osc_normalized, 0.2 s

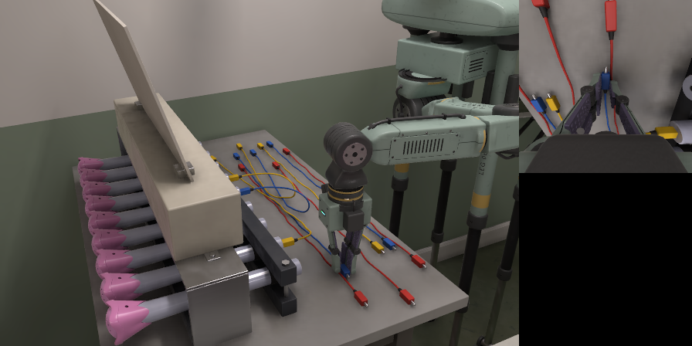R 699 221 21, 0 0 -100, 95 -30 0, 12. Base. Camera 1235 771 600, -48 -75 -45, -83 56 -4

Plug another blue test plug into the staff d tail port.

[-0.004, -0.024, 0.153, -0.001, 0.000, -0.042, 1.00, 0.000, 0.000, 0.000]
